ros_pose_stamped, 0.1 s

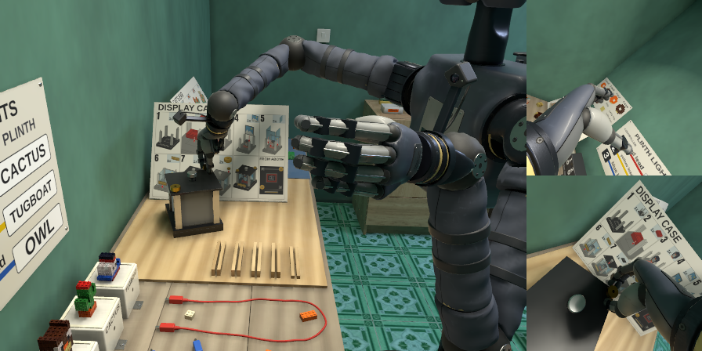R 572 -344 152, 0 0 -100, 18 -98 0, 26, tips 16 25 124, 24 65 125, 7 67 125, -11 43 56, -22 42 51. L 516 364 481, 95 -28 14, -25 -95 -21, 96, tips 15 12 123, 21 -106 124, 4 -106 125, -13 -107 122, -28 -104 102. Base. Camera 643 765 608, -19 -90 -40, -98 19 3
right_pose: {position: {x: 0.5724, y: -0.3444, z: 0.1518}, orientation: {x: 0.996, y: 0.093, z: -0.001, w: 0.000}}
right_gripper: {position: 0.0262}
right_thumb: {thumb_x: 0.0157, thumb_y: 0.0248, thumb_z: 0.1243}
right_index: {index_x: 0.0243, index_y: 0.0654, index_z: 0.1252}
right_middle: {middle_x: 0.0065, middle_y: 0.0667, middle_z: 0.1249}
right_ring: {ring_x: -0.0106, ring_y: 0.0426, ring_z: 0.0563}
right_little: {little_x: -0.0219, little_y: 0.0419, little_z: 0.0513}
left_pose: {position: {x: 0.5163, y: 0.3637, z: 0.4807}, orientation: {x: 0.634, y: -0.163, z: 0.756, w: 0.026}}
left_gripper: {position: 0.0960}
left_thumb: {thumb_x: 0.0150, thumb_y: 0.0120, thumb_z: 0.1231}
left_index: {index_x: 0.0211, index_y: -0.1057, index_z: 0.1242}
left_middle: {middle_x: 0.0040, middle_y: -0.1062, middle_z: 0.1253}
left_ring: {ring_x: -0.0126, ring_y: -0.1069, ring_z: 0.1215}
left_little: {little_x: -0.0282, little_y: -0.1044, little_z: 0.1022}
base: {forward: 0.0000, left: 0.0000, turn_left: 0.000}

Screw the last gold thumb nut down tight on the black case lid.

right_pose: {position: {x: 0.5726, y: -0.3449, z: 0.1526}, orientation: {x: 0.946, y: 0.325, z: 0.000, w: -0.001}}
right_gripper: {position: 0.0331}
right_thumb: {thumb_x: 0.0147, thumb_y: 0.0217, thumb_z: 0.1244}
right_index: {index_x: 0.0242, index_y: 0.0694, index_z: 0.1251}
right_middle: {middle_x: 0.0065, middle_y: 0.0686, middle_z: 0.1249}
right_ring: {ring_x: -0.0105, ring_y: 0.0415, ring_z: 0.0620}
right_little: {little_x: -0.0213, little_y: 0.0402, little_z: 0.0554}
left_pose: {position: {x: 0.5162, y: 0.3633, z: 0.4812}, orientation: {x: 0.633, y: -0.164, z: 0.756, w: 0.025}}
base: {forward: 0.0001, left: 0.0000, turn_left: 0.000}
